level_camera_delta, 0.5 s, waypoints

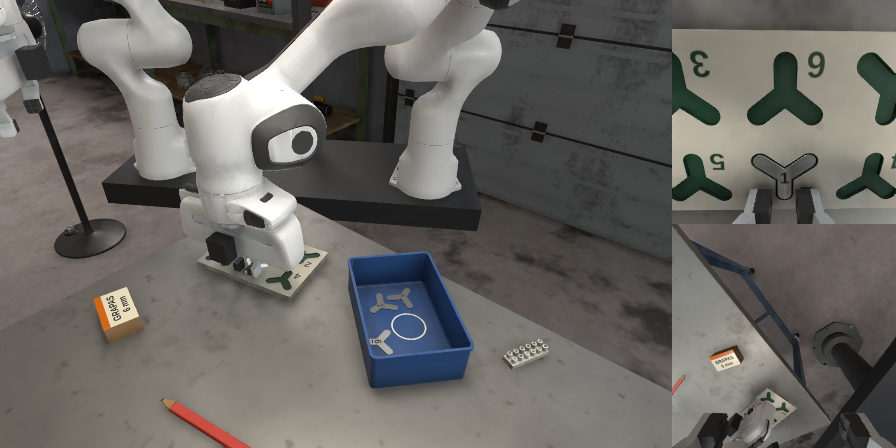R -422 215 569, 5 100 -3, -23 4 97, 80. L -139 443 528, 2 100 1, 89 -2 -46, 17. Camera 1316, 0 57 82, 100 0 0

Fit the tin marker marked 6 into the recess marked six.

R500500500 L500484500
